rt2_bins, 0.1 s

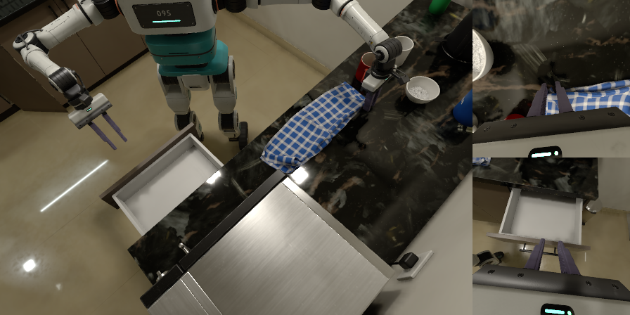R 533 -175 1027, 35 36 -86, 71 -71 0, 34. L 326 745 930, 7 7 -99, 71 -71 0, 22. Camera 1028 339 1900, -44 -9 -89, -4 100 -9

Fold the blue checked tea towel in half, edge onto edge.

0 128 128 128 128 128 128 188 128 128 129 128 128 128 211
